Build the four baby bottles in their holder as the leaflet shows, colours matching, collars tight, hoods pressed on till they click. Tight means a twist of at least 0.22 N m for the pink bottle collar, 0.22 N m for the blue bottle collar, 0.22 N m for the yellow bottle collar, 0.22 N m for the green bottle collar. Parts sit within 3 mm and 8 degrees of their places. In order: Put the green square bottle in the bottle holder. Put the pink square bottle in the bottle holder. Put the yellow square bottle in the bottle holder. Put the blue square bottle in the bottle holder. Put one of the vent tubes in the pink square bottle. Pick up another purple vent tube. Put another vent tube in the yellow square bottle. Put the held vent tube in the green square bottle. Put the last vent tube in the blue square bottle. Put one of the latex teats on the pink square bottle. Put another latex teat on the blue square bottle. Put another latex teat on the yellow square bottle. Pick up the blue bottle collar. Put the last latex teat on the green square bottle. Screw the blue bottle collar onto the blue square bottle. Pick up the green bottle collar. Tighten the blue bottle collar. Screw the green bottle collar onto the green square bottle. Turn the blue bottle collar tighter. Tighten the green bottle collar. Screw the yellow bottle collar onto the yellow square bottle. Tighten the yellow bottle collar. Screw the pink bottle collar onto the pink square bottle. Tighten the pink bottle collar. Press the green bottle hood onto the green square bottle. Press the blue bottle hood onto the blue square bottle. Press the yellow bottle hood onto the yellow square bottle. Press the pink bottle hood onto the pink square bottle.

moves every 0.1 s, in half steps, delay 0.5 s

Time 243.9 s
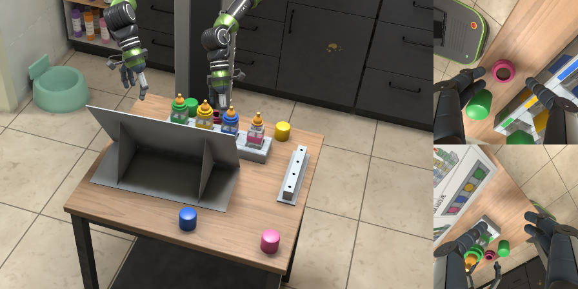C543 R447785621500600500442501582060t500461645i512538647m488538647e442723722 L514813636500600500523500403065t500542646i512459647m488460646e552723721

hold
hold
hold
Rt500497500i500503500m500503500 Lt500496500i500504500m500504501
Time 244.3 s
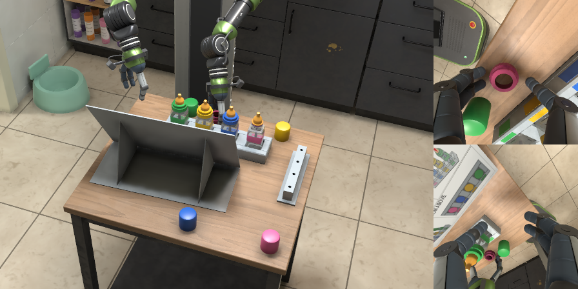C543 R447785621500600500442501582060t500461645i512538647m488538647e442723722 L513820636500600500523500403065t500542646i512459647m488460646e550723718

Lt500495500i500505500m500505501
Lt500495500
Lt500495500i500505500m500505500
Lt500495500i500505500m500505500
Lt500495500i500505500m500505500
Lt500495500i500505500m500506500
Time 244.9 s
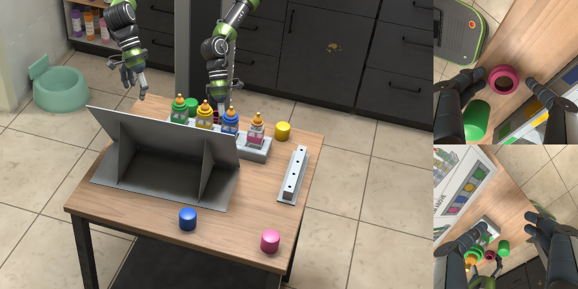C543 R447785621500600500442501582061t500461645i512538647m488538647e442723722 L513821636500600500523500403064t500541646i512460647m488460646e549723717

Lt500494500i500505500m500506500
Lt500498500i500506500m500502500
Lt500495499i500503499m500504499
Lt500486496i500510497m500511497
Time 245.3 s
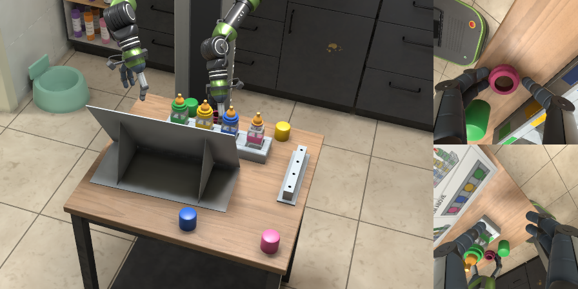C543 R447785621500600500442501582065t500458645i512541647m488540647e442723722 L513821636500600500523500403052t500535646i512466647m488466647e549723717

Lt500476492i500517495m500518495
L500494500t500474490i500519494m500520494
L500472500500498500500t500475491i500520494m500521494
L500446502500490500500
L500432500496468502500
L500430500494444504500
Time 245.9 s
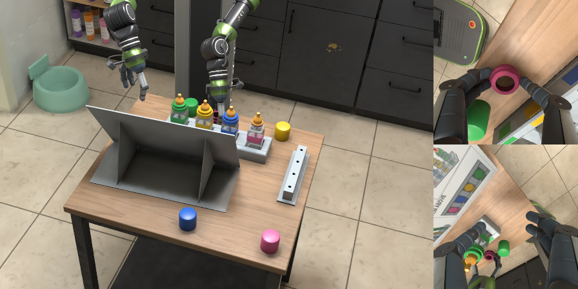C543 R447785621500600500442501582065t500458645i512541647m488540647e442723722 L513821636500600500523500403044t500530646i512470647m488470647e549723717

L500436498490428507500
L498440494489422511500
L495446490487422513500
L495450490485422517500
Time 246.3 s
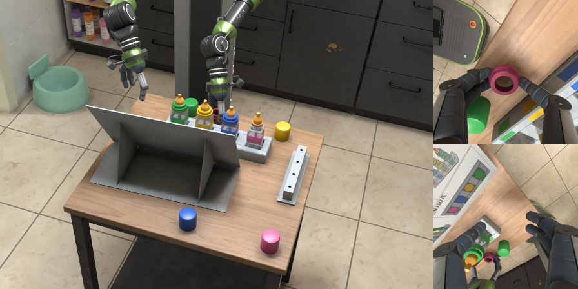C543 R447785621500600500442501582065t500458645i512541647m488540647e442723722 L513818636500600500525500403041t500528645i512471646m488470647e550723718

L495454490485424519500
L497456490483426521500
L497458488485428523500
L499460488486428527500
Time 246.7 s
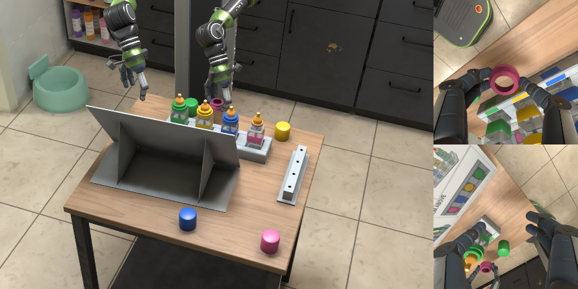C543 R447785621500600500442501582065t500458645i512541647m488540647e442723722 L513806635497600494559497419041t500528645i512471646m488470647e551723720

L499462486488428529500
L501464486490428531500
L501464484494428532500
L503464484496428534500
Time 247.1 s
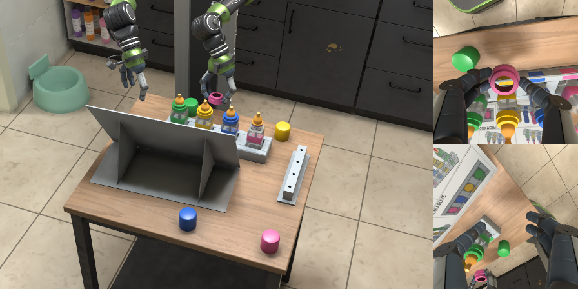C543 R447785621500600500442501582065t500458645i512541647m488540647e442723722 L512798633491598482589500454041t500528645i512471646m488470647e550723719

L503466484498428534500
L505466486500426536500
L507468484502426536500
L509468483502426538500
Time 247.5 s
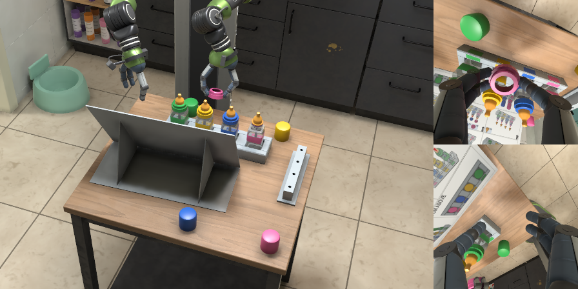C543 R447785621500600500442501582065t500458645i512541647m488540647e442723722 L512791630485594469599514495041t500528645i512471646m488470647e550723719

L511470481504428538500
R504496504 L513470479504428540500
R519480511500498500500 L515472477506428540500
R539466522500494500500 L517474477506428540500
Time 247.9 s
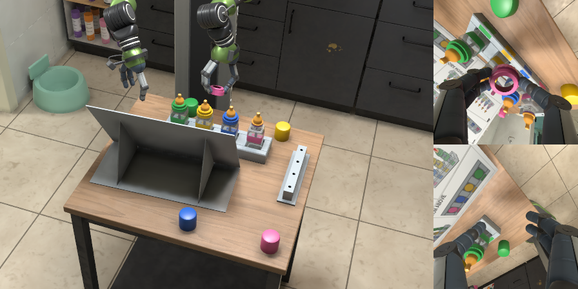C543 R447785621500600500442501582065t500458645i512541647m488540647e442723722 L512785627482590460587534536041t500528645i512471646m488470647e550723718

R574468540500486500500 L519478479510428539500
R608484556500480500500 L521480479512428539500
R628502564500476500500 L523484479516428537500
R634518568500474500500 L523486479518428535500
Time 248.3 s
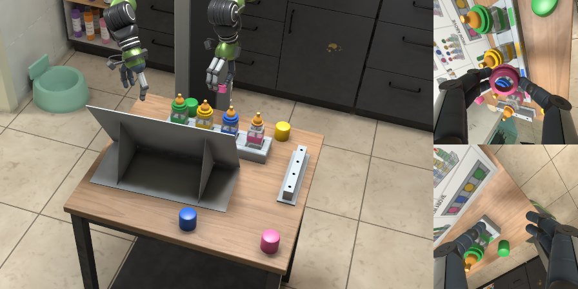C543 R448785621500600500442501582065t500458645i512541647m488540647e442723722 L513780623481586453553549569041t500528645i512471646m488470647e550723716

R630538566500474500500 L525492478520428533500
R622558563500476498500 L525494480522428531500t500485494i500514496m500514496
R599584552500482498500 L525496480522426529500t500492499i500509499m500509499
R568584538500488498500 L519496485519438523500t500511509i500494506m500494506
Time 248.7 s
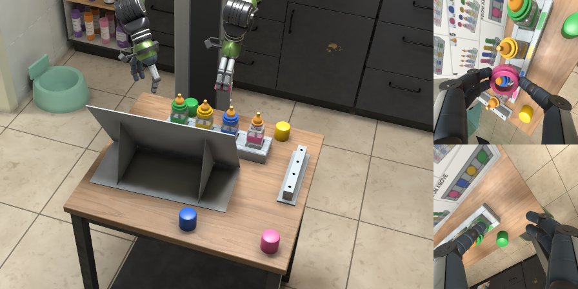C543 R458781627500600500437500578065t500458645i512541647m488540647e443723727 L516776619483585450506552585041t500528645i512471646m488470647e550723715

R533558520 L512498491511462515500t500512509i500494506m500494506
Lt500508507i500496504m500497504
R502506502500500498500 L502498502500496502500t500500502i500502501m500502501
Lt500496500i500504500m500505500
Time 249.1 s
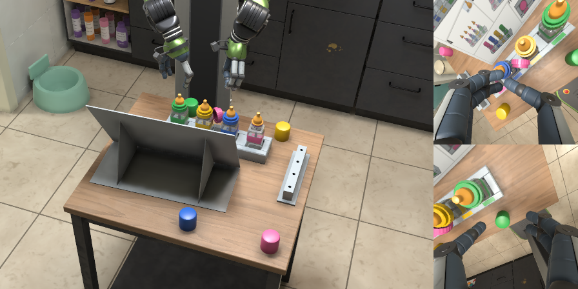C543 R481786638499600499426500567065t500458645i512541647m488540647e443723732 L521775615487587453459538583000t500505637i512490641m488490641e551722711

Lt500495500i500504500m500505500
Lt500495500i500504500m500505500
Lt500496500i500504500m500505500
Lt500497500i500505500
